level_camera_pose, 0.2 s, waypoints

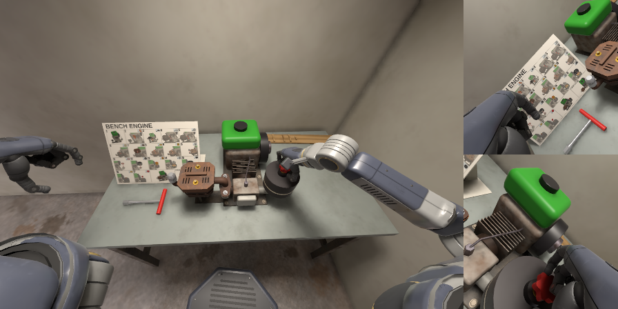R 199 469 350, 0 100 -1, -26 1 96, 30, tips 16 17 107, 17 79 107, 6 43 74, -10 40 66, -22 39 60. L -410 309 220, 1 100 -1, -26 0 -97, 44, tips 15 -6 120, 15 -88 122, 7 -44 74, -10 -40 66, -21 -39 59. Base. Head 5 47. Camera 671, 0 73 68, 100 0 0
R550617338500600499474501596030t500500500i500500500m500500500r500500500l500500500 L398577305501600499474500403044t500500500i500500500m500500500r500500500l500500500 B500500500 E500500

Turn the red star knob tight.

R558617337500600500474500597029i498498500 L398577305502600499474500404045i500501499m500500499r500500499
